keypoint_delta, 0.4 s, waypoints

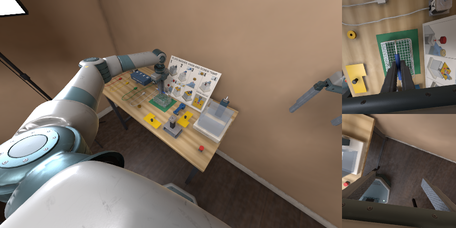R 575 362 286, 0 100 0, 88 0 -47, 128. L -73 567 677, 0 100 -1, 63 1 78, 11. Base. Head 28 51. Camera 677, 0 78 63, 100 0 0

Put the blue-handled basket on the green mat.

R500500500 L500506500494500491507500508 B500500500
